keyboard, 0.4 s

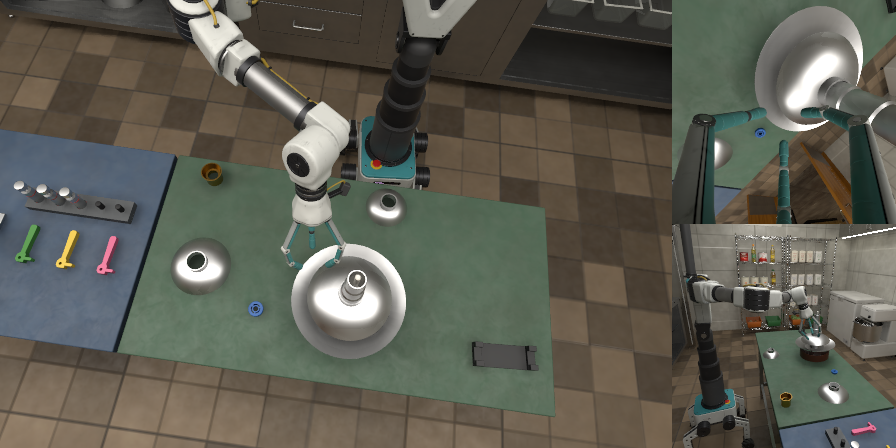R -9 896 255, 2 92 -38, 9 -38 -92, 60, tips 0 -37 199, 31 18 199, -31 18 199. Base. Camera 1105, 4 93 35, 100 -5 0

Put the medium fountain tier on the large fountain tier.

> a93 f33 w11 k3 e12 l1 z6 thumb 0 0 -1 index 1 0 -1 middle 0 0 -1
